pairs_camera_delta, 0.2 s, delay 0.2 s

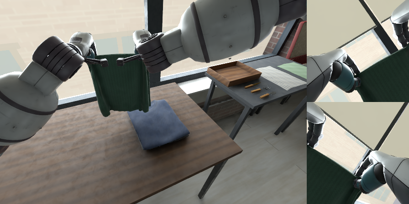R -54 -203 623, -11 18 98, -14 -98 16, 0, tips 25 50 152, 29 73 155, 6 68 153. L -250 -180 594, -11 18 98, 14 98 -16, 1, tips 20 -52 150, 29 -73 154, 6 -73 154. Base. Head -5 40. Camera 1475, 0 -77 -64

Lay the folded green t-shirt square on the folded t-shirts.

R: position x=+0 y=+0 z=+0 thumb thumb_x=+0 thumb_y=+21 thumb_z=-9 index index_x=+0 index_y=-20 index_z=-8 middle middle_x=+0 middle_y=-5 middle_z=-2 | L: position x=+0 y=+0 z=+0 rotation rx=+0.0 ry=-0.1 rz=+0.0 grip=-1 thumb thumb_x=+5 thumb_y=-18 thumb_z=-7 index index_x=+0 index_y=+17 index_z=-7 middle middle_x=+0 middle_y=+9 middle_z=-4 | base forward=+18 left=-62 turn_left=+2.1
